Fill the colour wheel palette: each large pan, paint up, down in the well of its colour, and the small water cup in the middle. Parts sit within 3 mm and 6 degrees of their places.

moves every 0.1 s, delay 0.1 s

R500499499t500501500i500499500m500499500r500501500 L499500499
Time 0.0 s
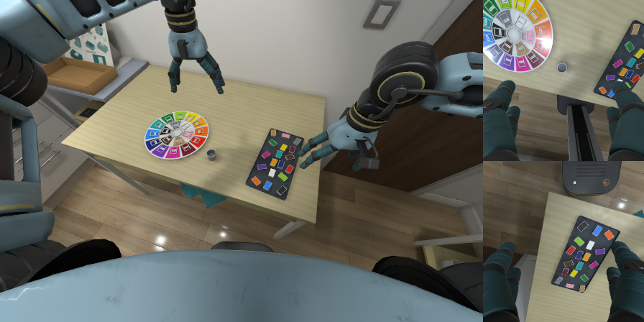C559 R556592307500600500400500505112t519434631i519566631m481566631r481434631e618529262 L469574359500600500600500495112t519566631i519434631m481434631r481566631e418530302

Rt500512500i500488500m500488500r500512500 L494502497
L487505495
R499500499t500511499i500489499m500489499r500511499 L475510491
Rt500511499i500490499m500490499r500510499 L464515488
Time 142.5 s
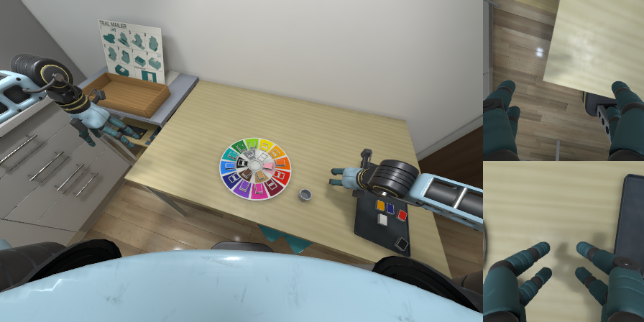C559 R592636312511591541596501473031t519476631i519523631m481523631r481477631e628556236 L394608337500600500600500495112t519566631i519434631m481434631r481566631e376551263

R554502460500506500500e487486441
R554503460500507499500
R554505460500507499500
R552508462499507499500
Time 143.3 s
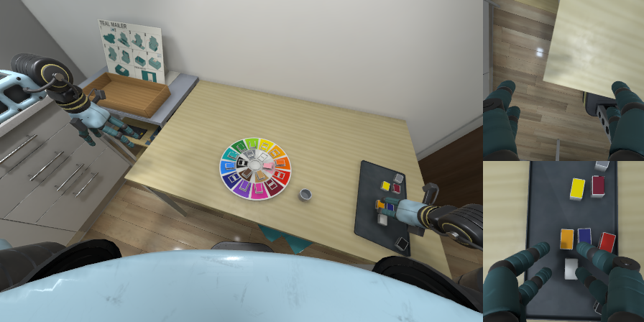C558 R626641288516591539591501460031t519476631i519523631m481523631r481477631e620545205 L394608337500600500600500495112t519566631i519434631m481434631r481566631e376551263

R505509495
hold
hold
hold
hold
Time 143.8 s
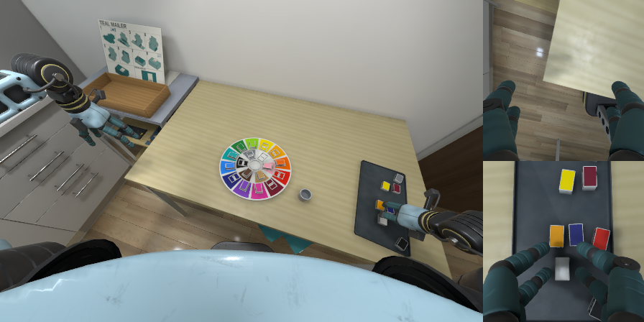C558 R628644286517591539591501458031t519476631i519523631m481523631r481477631e620546205 L394608337500600500600500495112t519566631i519434631m481434631r481566631e376551263

R500500500
R499500500
hold
hold
R499500499
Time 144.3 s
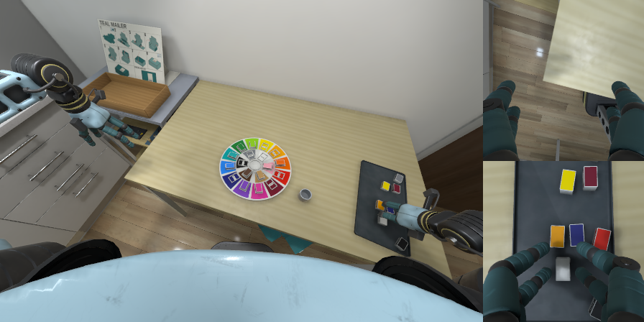C559 R628644286517591539591501458031t519476631i519523631m481523631r481477631e620546206 L394608337500600500600500495112t519566631i519434631m481434631r481566631e376551263

Re499505498
hold
R500500499
R500504499500501499500
R500509500
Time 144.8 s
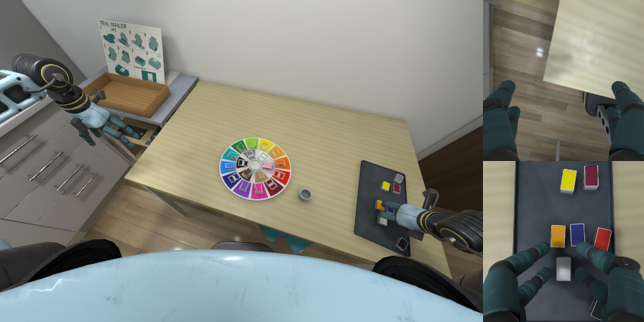C558 R627644286517591539591501458031t519476631i519523631m481523631r481477631e620547205 L394608337500600500600500495112t519566631i519434631m481434631r481566631e376551263

R500512501
R500512500
R500510499
R500507499
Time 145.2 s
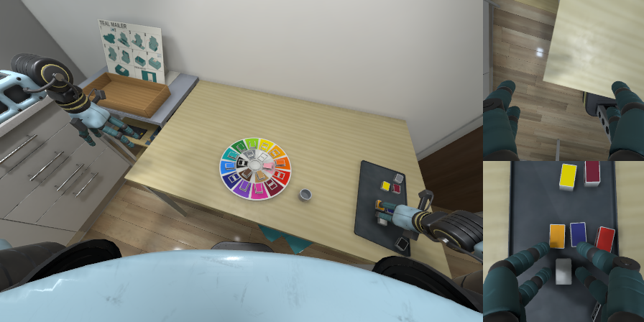C559 R628648287518591538590500457031t519476631i519523631m481523631r481477631e621549207 L394608337500600500600500495112t519566631i519434631m481434631r481566631e376551263

R500504499
hold
hold
hold
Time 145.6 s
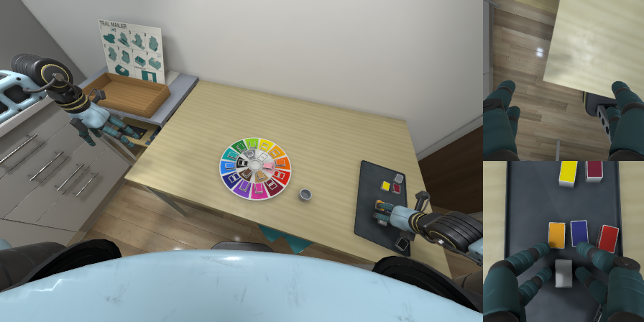C559 R627650287518591538590500457031t519476631i519523631m481523631r481477631e621550208 L394608337500600500600500495112t519566631i519434631m481434631r481566631e376551263

hold
Rt500505500i500495500m500495500r500505500
hold
Rt500505500i500495500m500495500r500505500
Rt500504499i500495499m500495499r500505499
Rt500510497i500485495m500485495r500515495
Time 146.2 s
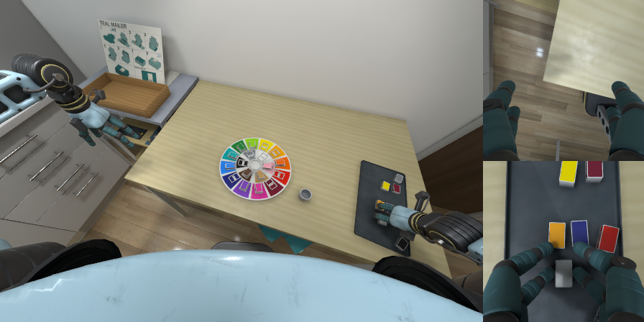C559 R627650287518591538590500457022t519481631i519519631m481519631r481481631e622550208 L394608337500600500600500495112t519566631i519434631m481434631r481566631e376551263

Rt500515494i500477490m500476490r500523490
Rt500498501i500503501m500499500r500501500
Rm500501500
R500496499
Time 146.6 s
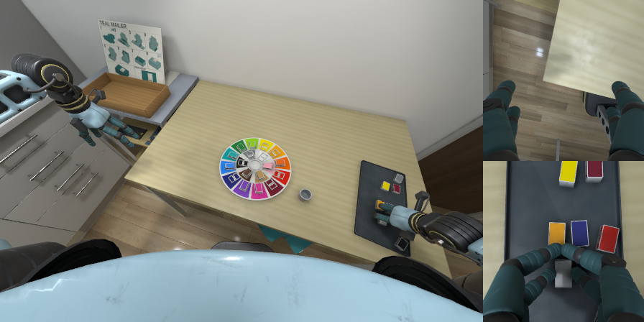C559 R627650286518591538590500457000t519491628i519505627m481517631r481483631e621550208 L394608337500600500600500495112t519566631i519434631m481434631r481566631e376551263

R500489499m500499500r500501500
R496479501
R490470506500501500500m500498500r500502500
R478467513500502500500m500497500
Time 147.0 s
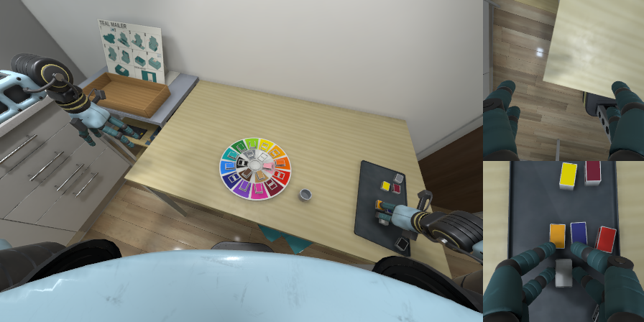C559 R627647287518590538590500457017t519483631i519516631m481519631r481482631e621548206 L394608337500600500600500495112t519566631i519434631m481434631r481566631e376551263

R465472522500503500500
R455480529500503500500m500497499
R449487532500503500500r500503500
R447491534500504500500r500503499
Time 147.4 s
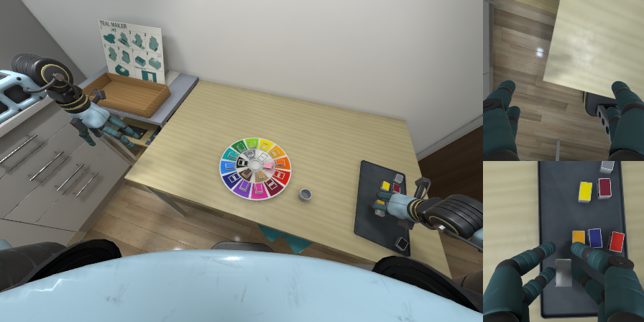C558 R617637293520591537589500454018t519483631i519517631m481518632r481482632e622548208 L394608337500600500600500495112t519566631i519434631m481434631r481566631e376551263

R446494533500504500500m500497499
R447495534500504500500r500504499
R446497533500503501500
R446498534501504501500r500504499
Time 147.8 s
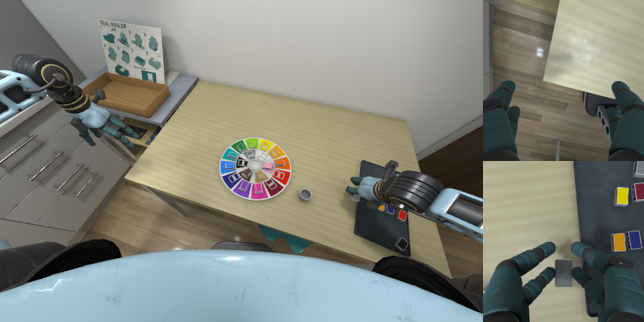C559 R599635304522591536587499450018t519483631i519517631m481518631r481482632e627554227 L394608337500600500600500495112t519566631i519434631m481434631r481566631e376551263

R446498533501504501500e492513577
R446498533501504500500m500496498e484511578
R447498533500503500500r500504498e476509576
R446499533500503500500e470509572
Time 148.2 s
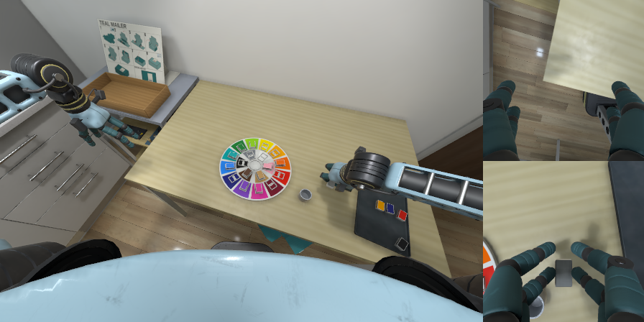C559 R581634316523591535584500446018t519483631i519517631m481518631r481482632e626559253 L394608337500600500600500495112t519566631i519434631m481434631r481566631e376551263

R446500534500503500500
R446500533500504500500m500496499r500505498
R446500533501504501500
R446501533501504501500m500495499r500505499
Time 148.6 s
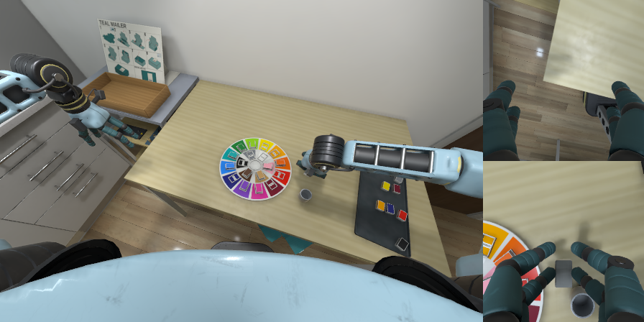C559 R563634328525591534582499442018t519483631i519517631m481518631r481482631e615562276 L394608337500600500600500495112t519566631i519434631m481434631r481566631e376551262

R446501533501503501500
R446503533501503501500
R447504533501503501500
R450508531501503500500
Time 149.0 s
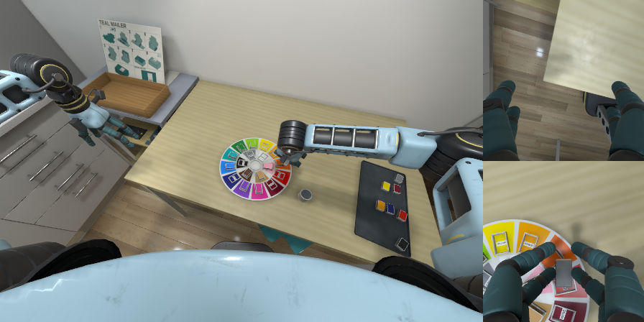C559 R544635339526591533579499439018t519483631i519517631m481518631r481482631e598566292 L394608337500600500600500495112t519566631i519434631m481434631r481566631e376551262

R455511528501503500500
R466515521
R479517513501502501500m500494499
R490515506
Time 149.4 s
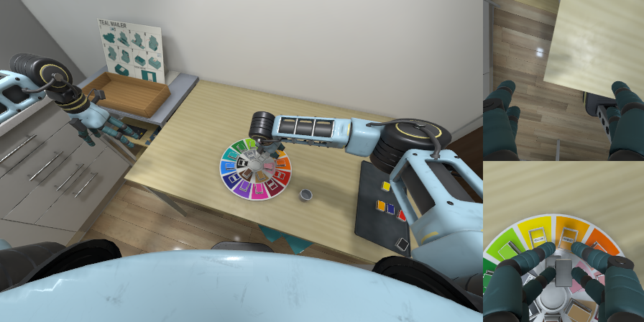C559 R529638349528591532576499435018t519483631i519517631m481518631r481482631e580570300 L394608337500600500600500495112t519566631i519434631m481434631r481566631e376551262

R498510502r500506498
hold
hold
Rm500494498
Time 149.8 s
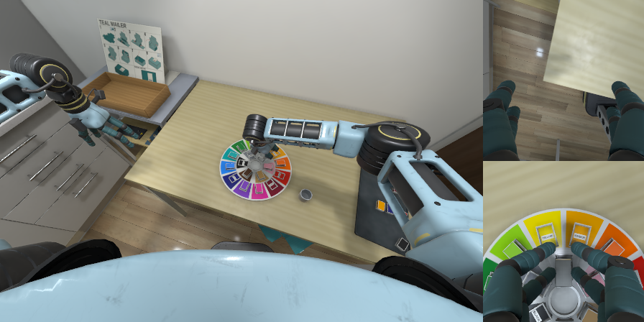C559 R526642351528591532575500434018t519483631i519517631m481517632r481482631e576572300 L394608337500600500600500495112t519566631i519434631m481434631r481566631e376551262

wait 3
R502499499
Rm500494497r500507498
hold
hold
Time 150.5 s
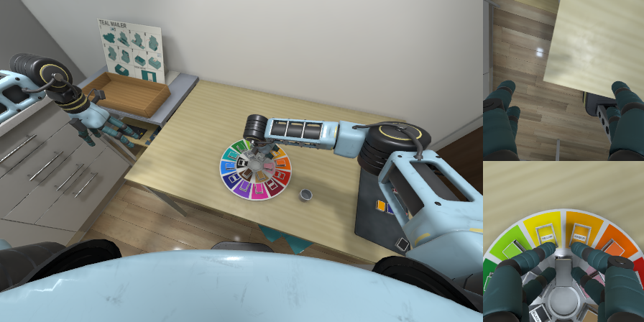C559 R526642351528591532576500435018t519483631i519517631m481517631r481483631e577572300 L394608337500600500600500495112t519566631i519434631m481434631r481566631e376551262

hold
R501500500497500503500
R502500501493500506500m500493498
R502500502491499508500
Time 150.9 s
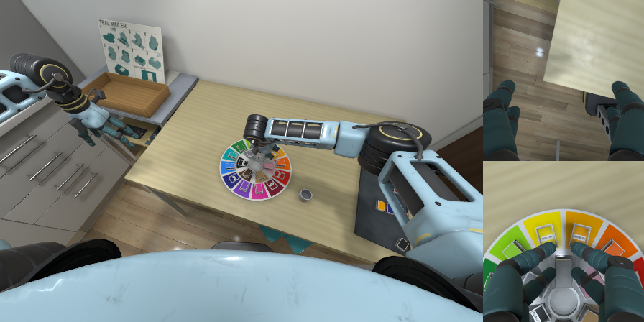C559 R526642351528591532576500435018t519483631i519517631m481517631r481483631e577572300 L394608337500600500600500495112t519566631i519434631m481434631r481566631e376551262

R502500502491499508500
R501500501493499506500
R502500500
Rm500493499r500507498
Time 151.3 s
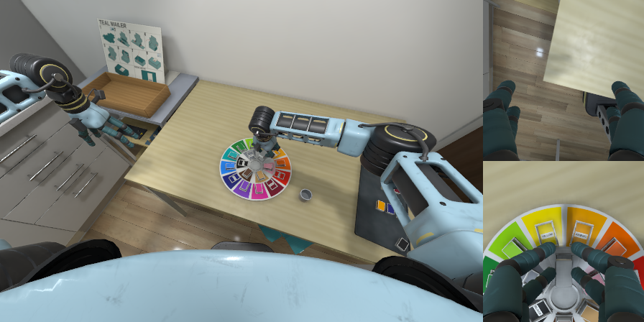C559 R526643352519596522576500435018t519483631i519517631m481517631r481483631e578572299 L394608337500600500600500495112t519566631i519434631m481434631r481566631e376551262

hold
hold
hold
R501505498501502500500
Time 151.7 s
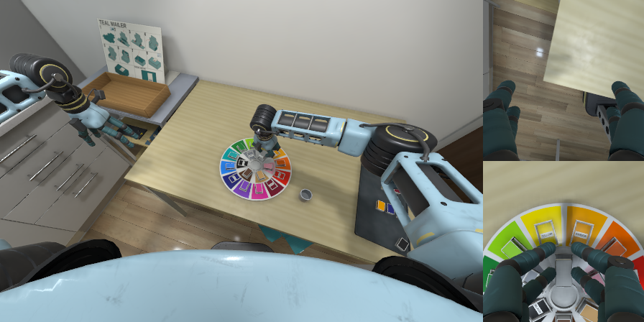C559 R526643352518596521576500435018t519483631i519517631m481517632r481483631e579572299 L394608337500600500600500495112t519566631i519434631m481434631r481566631e376551262

R501509498500503500500
R501512498m500492497
R501511498r500508498
R501509499
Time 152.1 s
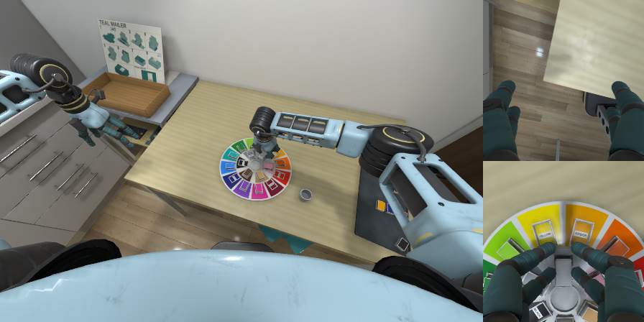C559 R526646352519596520575500433018t519483631i519517631m481517632r481483631e578573299 L394608337500600500600500495112t519566631i519434631m481434631r481566631e376551262

R501506499
hold
hold
Rr500508497
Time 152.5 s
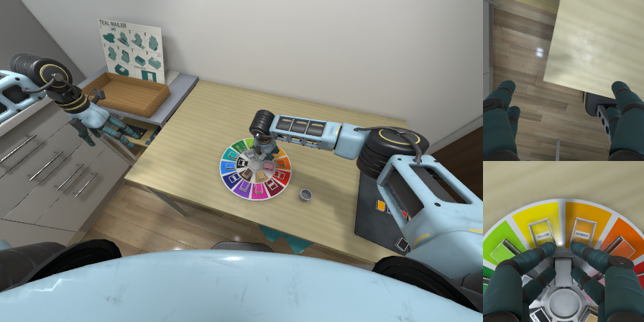C559 R526648352519596520574499433018t519483631i519517631m481517631r481483631e577574299 L394608337500600500600500495112t519566631i519434631m481434631r481566631e376551262

hold
hold
Rt500494500i500506501m500500498r500501498
Rm500501498r500500498
Ri500505500m500501498r500500498
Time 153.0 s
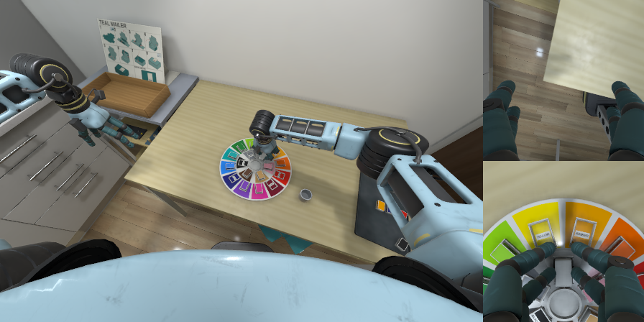C559 R526648352519596520575500433020t519482631i519518631m481517631r481482631e577574299 L394608337500600500600500495112t519566631i519434631m481434631r481566631e376551262

R500500499m500501499r500499499
Rm500502500r500498500
Rm500502500r500497501
Rm500503501r500497501
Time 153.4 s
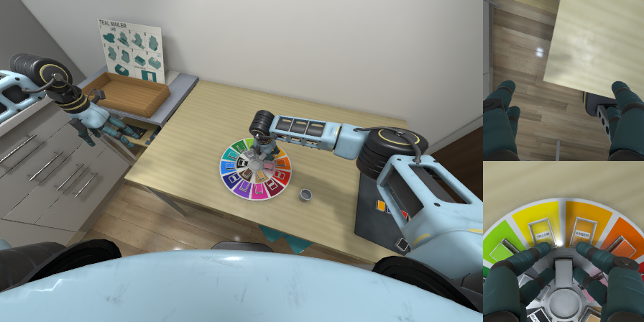C559 R526648352519596520575499433029t519477631i519523631m481520629r481481629e577575299 L394608337500600500600500495112t519566631i519434631m481434631r481566631e376551262

Rr500497501
Rm500502501r500498501
hold
R501495499m500501501
R501488499
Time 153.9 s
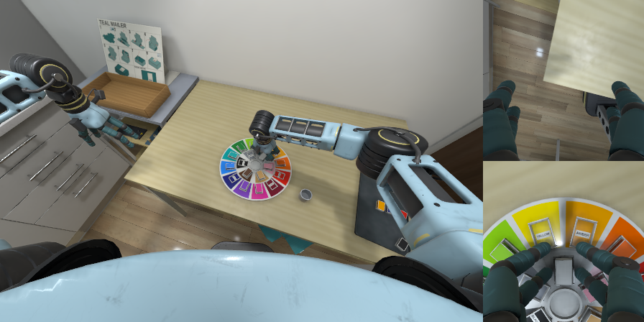C559 R526648352519596520575499433029t519477631i519523631m481522631r481477631e577575299 L394608337500600500600500495112t519566631i519434631m481434631r481566631e376551262

R507480498
R519474496501500500500
R534474493
R549479489501500499500
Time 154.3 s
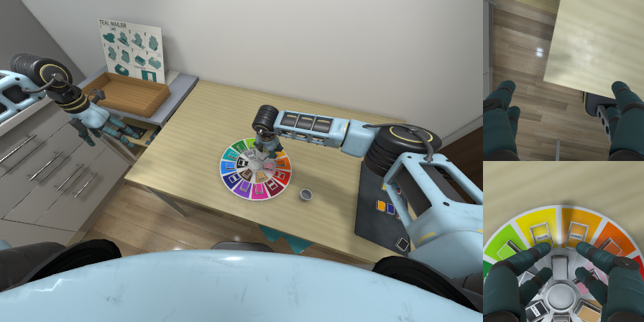C559 R530642351518596521575500433029t519477631i519523631m481523631r481477631e581572299 L394608336500600500600500495112t519566631i519434631m481434631r481566631e376551262

R559485487501500499500e548486479
R564491486501500498500e549486474
R566494487
R566496487501500498500
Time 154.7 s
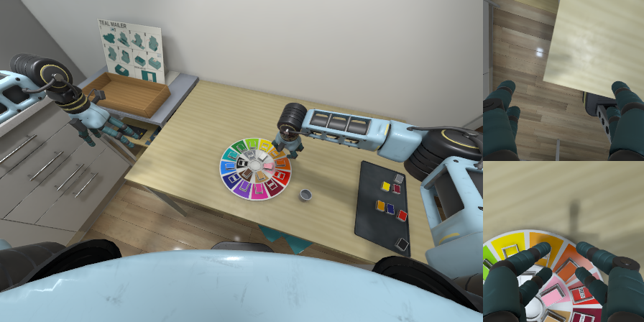C559 R548637347519595523575501434029t519477631i519523631m481523631r481477631e596567292 L394608337500600500600500495112t519566631i519434631m481434631r481566631e376551262

R566497487
R566498486502500498500
R566498486
R566499486501500498500
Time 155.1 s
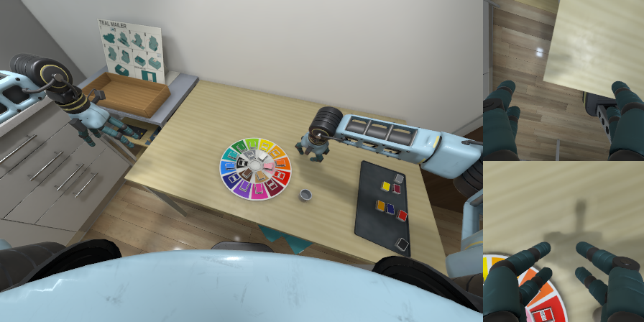C559 R571636343521595524575501434029t519477631i519523631m481523631r481477631e611564280 L394608337500600500600500495112t519566631i519434631m481434631r481566631e376551262

R566499486501500498500
R565499486501500498500
R565499486502500498500
R565499486
